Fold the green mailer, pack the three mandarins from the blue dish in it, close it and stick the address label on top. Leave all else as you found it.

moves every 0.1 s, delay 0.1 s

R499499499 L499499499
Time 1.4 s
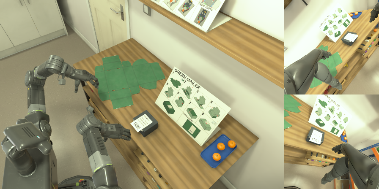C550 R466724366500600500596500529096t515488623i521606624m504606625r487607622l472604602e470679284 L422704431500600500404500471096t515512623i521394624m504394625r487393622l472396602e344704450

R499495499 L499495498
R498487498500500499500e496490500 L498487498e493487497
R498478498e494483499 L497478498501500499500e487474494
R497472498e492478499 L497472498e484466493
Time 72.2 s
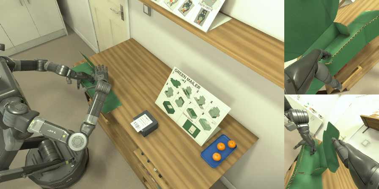C550 R433730470489590543480456587028t555604574i527642598m504654602r482645598l460623585e419726363 L395772498505600502409505460096t515513623i521396625m504393626r488394621l472397603e309750532

R515497512
R515497512i500501499
R514497512
R514497511e505494513 Lm501504501
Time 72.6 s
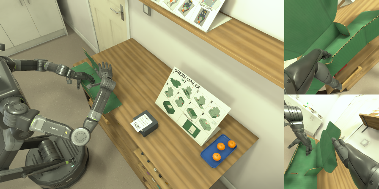C550 R439729474489590543480456587029t555604574i528643596m504654602r482645598l460623585e420726369 L395772498505600502409505460096t515513623i521396625m504393626r488394621l472397603e309750532

R513498511i499500500
R513498510
R512499510
R513499508 Lm500504502
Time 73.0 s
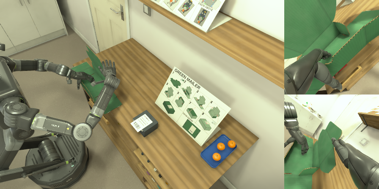C550 R444728478489590543479456587029t555604574i527643597m504654602r482645598l460623585e422724375 L395772499504600502409505460096t515513623i521396625m504393625r488394621l472397603e309750532

R514500504
R518500496
R525499481 Lt499499500
R529499469
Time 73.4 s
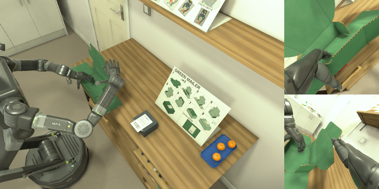C550 R451728478489590543479456587029t555604574i527643597m504654602r482645597l460623585e423723379 L395772499504600502409505460096t515513623i521396625m504393625r488394621l472397603e309750532

R521499475
R508500490 Lm500504503
hold
Lt501501500
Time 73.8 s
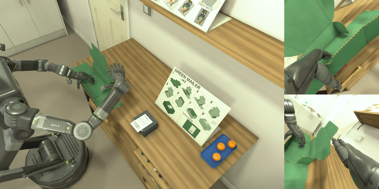C550 R458728470489590543479456587029t555604574i527643597m504654602r482645598l460623585e423722376 L395772498504600502409505460096t514512623i521396625m504394625r488394621l472397603e309750532

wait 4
Lt500499500
hold
hold
hold
Re499506505
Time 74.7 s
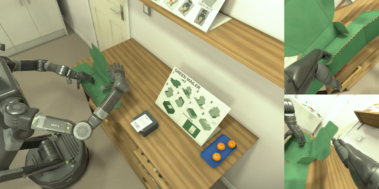C550 R458728470490590543479456587029t555604574i527643597m504654602r482645598l460623585e423722376 L395772499505600502409505460096t515512623i521396625m504394626r488394621l472397603e309750532

Re497512510
Re496515513
Re496514513 Lm501504501
hold
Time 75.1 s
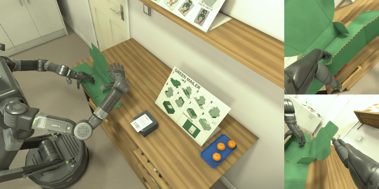C550 R458728470490590543479456587029t555604574i527643597m504654602r482645598l460623585e422726379 L395772499505600502409505460096t515512623i521396625m504394626r488394621l472397603e309750532

hold
Lt500501500
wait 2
Lm500504503
Lt500499500
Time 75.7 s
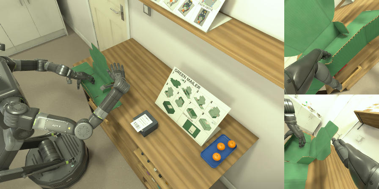C550 R458728470490590543479456587029t555604574i527643597m504654602r482645598l460623585e421728381 L395772499504600502409505460096t515513623i521396625m504393625r488394621l472397603e309750532

R499500499
R487500488498502502500
R472500474496504504500
R463500466495506505500
R461499464495506506500
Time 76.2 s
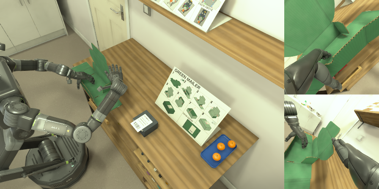C550 R453728465489591541483458589029t555604574i527643597m504654602r482645598l460623585e420730374 L395772499505600502409505460096t515512623i521396625m504394625r488394621l472397603e309750532

R461500465495505506500
R461501466495505506500
R464505467495506507500
R466510467494506508500
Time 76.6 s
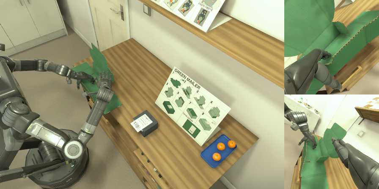C550 R435729448485592535495464593029t555604574i527643597m504654602r482645597l460623585e411730349 L395772499505600502409505460096t515512623i521396625m504393626r488394621l472397603e309750532

R469518468493507508500 Lm500504501
R471524469493507508500
R476526473494507508500
R480524477494506507500
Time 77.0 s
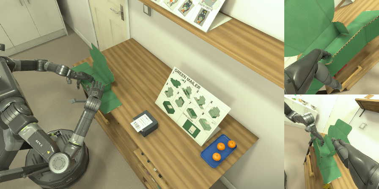C550 R423735436479593530507471595029t555604574i527643597m504654602r482645598l460623585e403725334 L395772498504600502409505460096t515512623i521396625m504393625r488394621l472397603e309750532

R482524480494505506500e477498478
R480528478494506507500e471524486
R478533476493507508500e465534488
R477536481493507507500e467527490
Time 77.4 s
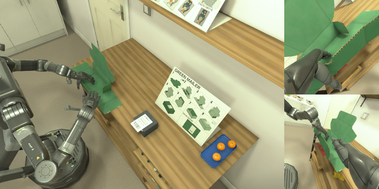C550 R414747425472593525519480596029t555604574i527643597m504654602r482645597l460623585e388727322 L395772498504600502408505460096t515512623i521396625m504393625r488394621l472397603e309750532

R476538491495505505500e472520492 Lm501505503
R475540503497503503500e479516496 Lm501506503
R477540512498501502500e489513501
R487535523e505511509
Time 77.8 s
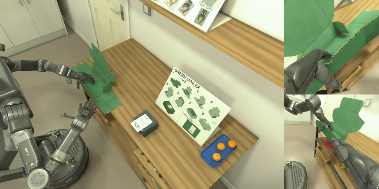C550 R403763421468592521526487596029t555604574i527643597m504654602r482645598l460623585e379734320 L395772498504600502409505460096t515512623i521396625m504393625r488394621l472397603e309750532

R498527529
R503514522
Lm500507502
R501500502
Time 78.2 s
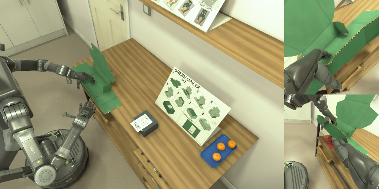C550 R401772430467592520526488596029t555604574i527643597m504654602r482645597l460623585e384738325 L395772499504600502409505460096t515512623i521396625m504393625r488394621l472397603e309750532

hold
hold
hold
hold
R507500505
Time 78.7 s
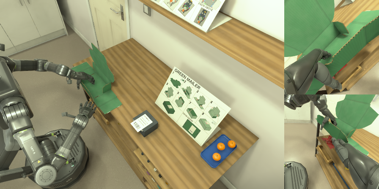C550 R401772430467592521526488596029t555604574i527643597m504654602r482645598l460623585e384738325 L395772498504600502409505460096t515512623i521396625m504393625r488394621l472397603e309750532

R512500509500499501500
R516499511500498502500
R517498511500497504500
R518497510499496505500
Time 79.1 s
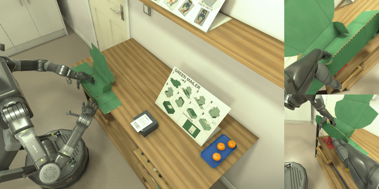C550 R406772432465591520525488596029t555604574i527643597m504654602r483644598l460623585e387740328 L395772498504600502409505460096t515512623i521396625m504393625r488394621l472397603e309750532

R517497511499496505500
R516497513499496505500
R515497514499496506500m498500499
R513496516499495506500m498500499
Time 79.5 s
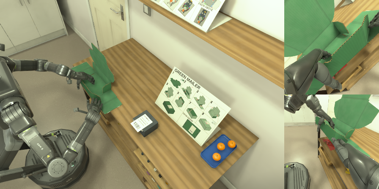C550 R412771436457589517519491598028t555604574i527643597m506652604r482644598l460623585e393743336 L395772498504600502409505460096t515512623i521396625m504393625r488394621l472397603e309750532

R510496516499495506500m498502498 Lm501507503
R507497517498495506500m498503497
R506497517498496506500m499504496
R504497518498495506500
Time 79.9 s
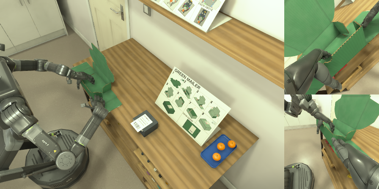C550 R415769442448585512513494599028t555604574i527643597m504652604r482645598l460623585e399746347 L395772499504600502409505460096t515512623i521396625m504393626r488394621l472397603e309750532

R502497517498495507500m500503496
R500496516498495507500m500503496
R498496516497494506500i501500500m501499500 Lm500507502
R496496515497494506500i501500500m501498502
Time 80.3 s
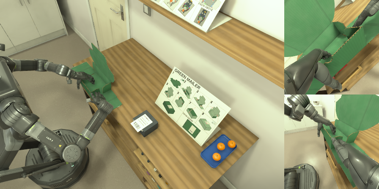C550 R415768449439579504505498600029t555604574i526643597m504655600r482645598l460623585e405748360 L395772499505600503409505460096t515512623i521396625m504394626r488394621l472397603e309750532

R494497514497494506500
R492497511497495505500
R490497510496495505500
R489497508496495505500
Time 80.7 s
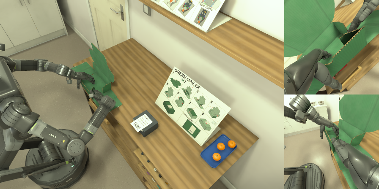C550 R413766453434575497498502600028t555604574i526642598m504653602r482645598l460623585e407749366 L395772499505600502409505460096t515512623i521396625m504394626r488394621l472397603e309750532

R489497506497495505500
R488497503497495504500
R488497502497496504500 Lm500506502
R492498501498497502500
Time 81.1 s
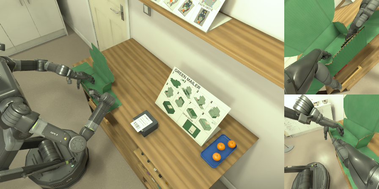C550 R408765454429570489491506599028t555604574i526643597m504653602r482645598l460623585e408749371 L395772499505600502409505460096t515512623i521396625m504394625r488394621l472397603e309750532

Ri502500500
hold
Ri502500501 Lt500499499m501506501
Lt500497500
R501500501500500500500i502500501 Lt500496501
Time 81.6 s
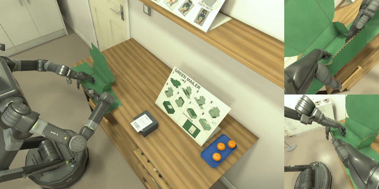C550 R407765454428569488490507599029t555604574i526644596m504653602r482645598l460623585e408749372 L395772499505600502409505460096t515512623i521396625m504394625r488394621l472397603e309750532

R507501500502502498500i502498502 Lt500496501
R513503498504505495500i502497503
R517504494504507492500i500496504 Lm500506503
R516504491504507492500i500502497
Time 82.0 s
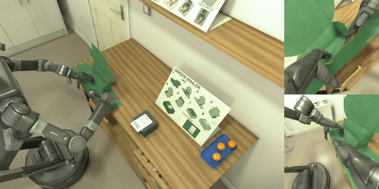C550 R409765454430571492493505600028t555604574i528641600m504653602r482645598l460623585e408749370 L395772499504600502409505460096t515507623i521396625m504393624r488394621l472397603e309750532

R513504488504507492500i500505494
R509504486504507492500i501506492 Lm500506503
R505504485504507492500i500504494
R502504486503506493500i499500500 Lt501500501
